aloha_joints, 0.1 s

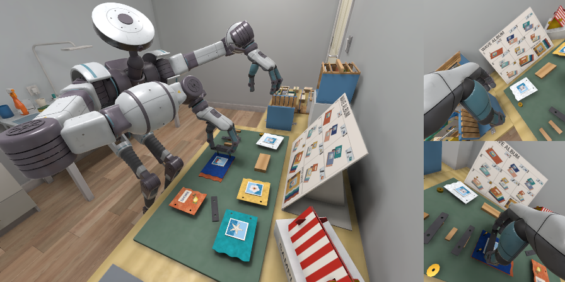R joints 127 41 -87 125 57 -84 76, 672 -26 81, -1 -2 -100, 99 17 -1, 64, tips 21 15 153, 30 102 155, 6 98 154. L joints 150 66 -95 121 75 -80 59, 700 276 230, 1 1 -100, -100 -4 -1, 77, tips 21 -9 153, 30 -106 154, 6 -106 155. Torso joints 274. Camera 1048 -542 506, -54 65 -53, 80 60 -7
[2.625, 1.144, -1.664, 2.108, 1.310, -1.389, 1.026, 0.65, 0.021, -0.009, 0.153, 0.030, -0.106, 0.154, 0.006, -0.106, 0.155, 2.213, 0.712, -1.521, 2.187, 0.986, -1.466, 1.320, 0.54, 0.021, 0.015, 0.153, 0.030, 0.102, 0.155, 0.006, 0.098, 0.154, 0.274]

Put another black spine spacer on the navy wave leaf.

[2.626, 1.145, -1.663, 2.108, 1.311, -1.389, 1.026, 0.65, 0.021, -0.009, 0.153, 0.030, -0.106, 0.154, 0.006, -0.107, 0.155, 2.221, 0.684, -1.537, 2.186, 0.981, -1.483, 1.351, 0.42, 0.022, 0.025, 0.152, 0.030, 0.094, 0.154, 0.006, 0.098, 0.153, 0.273]
